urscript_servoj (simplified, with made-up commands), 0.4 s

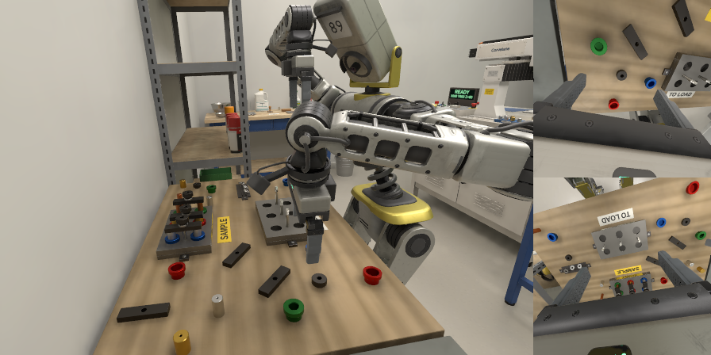R joints 134 8 -85 93 -46 97 -90, 276 41 366, 0 0 -100, 0 100 0, 110. L joints 80 84 -70 108 106 -97 22, 359 370 168, -4 -25 -97, -6 -97 25, 110. Torso joints 425. Base. Camera 494 814 440, -14 -93 -33, -99 17 -4
right: servoj([2.3346, 0.1382, -1.4802, 1.6316, -0.7977, 1.6887, -1.5637])
right: rq_move(0)
left: servoj([1.3962, 1.4652, -1.2132, 1.8794, 1.8547, -1.6866, 0.3812])
left: rq_move(0)
set_torso([0.425])
set_base([0.000, 0.000, 0.0000])

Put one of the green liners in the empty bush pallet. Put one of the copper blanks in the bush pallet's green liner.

right: servoj([2.3396, 0.1391, -1.4848, 1.6295, -0.7931, 1.6870, -1.5681])
left: servoj([1.7061, 1.3218, -1.5204, 1.9270, 1.7787, -1.6870, 0.4282])
set_torso([0.424])
